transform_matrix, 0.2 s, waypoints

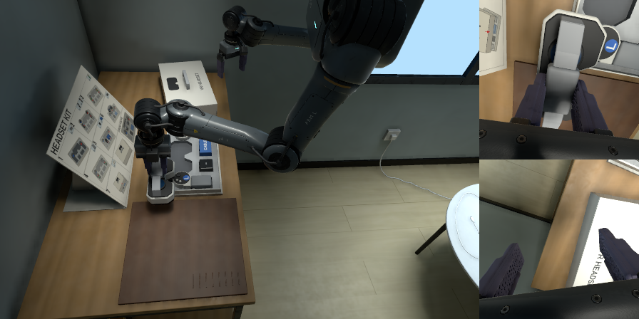R 300 -290 196, 0 0 -100, 77 64 0, 94. L 482 207 138, 0 1 -100, -98 -18 0, 34. Base. Camera 247 823 882, -1 -68 -73, -99 -7 8
right matrix: -0.643 0.765 -0.001 0.300 0.765 0.643 -0.003 -0.290 -0.002 -0.003 -1.000 0.196; gripper: 0.094
left matrix: 0.183 -0.983 0.002 0.482 -0.983 -0.183 0.006 0.207 -0.005 -0.003 -1.000 0.138; gripper: 0.034
base: 0.000 0.000 0.000

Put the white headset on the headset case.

right matrix: -0.643 0.765 0.000 0.300 0.765 0.643 -0.002 -0.290 -0.002 -0.002 -1.000 0.196
left matrix: 0.185 -0.983 0.001 0.472 -0.983 -0.185 0.001 0.142 -0.001 -0.001 -1.000 0.138; gripper: 0.000
